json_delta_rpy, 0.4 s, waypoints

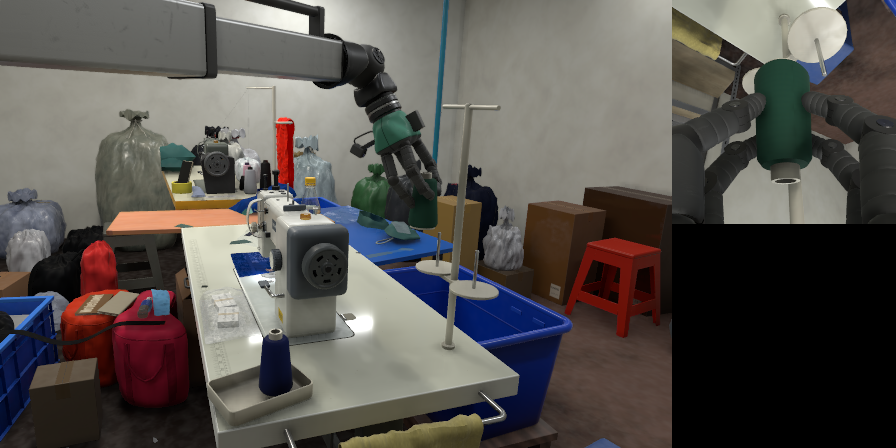R 938 380 278, 33 -37 -87, 78 63 2, 24, tips 19 -19 145, 18 21 146, -18 19 145, -18 -20 145. Camera 470 -332 427, 38 89 -24, 92 -39 3

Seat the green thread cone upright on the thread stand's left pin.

{"arm": {"position": {"x": 48.8, "y": 15.7, "z": 0.0}, "rotation": {"roll": 0.1, "pitch": -0.4, "yaw": -1.3}, "grip": 0.07, "thumb": {"thumb_x": -0.6, "thumb_y": 14.0, "thumb_z": -5.8}, "index": {"index_x": 1.0, "index_y": -25.0, "index_z": -12.0}, "middle": {"middle_x": 1.0, "middle_y": -16.0, "middle_z": -5.1}, "ring": {"ring_x": 1.0, "ring_y": 17.1, "ring_z": -5.1}}}
